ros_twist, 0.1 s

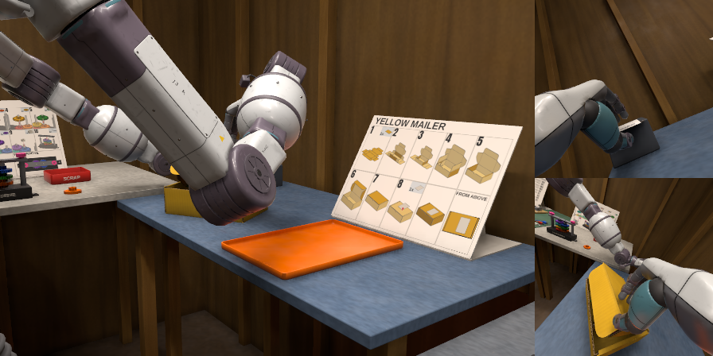R 662 -99 181, -11 22 -97, 45 88 15, 32, tips 22 24 153, 30 76 155, 6 77 154. L 965 104 85, 67 -50 -54, -53 18 -83, 34, tips 22 -31 153, 30 -85 155, 5 -86 154. Base. Camera -427 -907 362, 83 53 -19, 54 -84 0

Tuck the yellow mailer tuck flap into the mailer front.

right_twist: {linear: {x: 0.075, y: -0.066, z: -0.001}, angular: {x: 0.25, y: -0.06, z: 0.65}}
right_gripper: {position: 0.028}
right_thumb: {thumb_x: 0.000, thumb_y: 0.000, thumb_z: 0.000}
right_index: {index_x: 0.000, index_y: -0.020, index_z: 0.000}
right_middle: {middle_x: 0.000, middle_y: -0.015, middle_z: 0.000}
left_twist: {linear: {x: 0.000, y: 0.000, z: 0.000}, angular: {x: 0.00, y: 0.00, z: 0.00}}
left_gripper: {position: 0.034}
left_thumb: {thumb_x: 0.000, thumb_y: 0.000, thumb_z: 0.000}
left_index: {index_x: 0.000, index_y: 0.000, index_z: 0.000}
left_middle: {middle_x: 0.000, middle_y: 0.000, middle_z: 0.000}
cmd_vel: {linear: {x: 0.000, y: 0.000}, angular: {z: 0.00}}
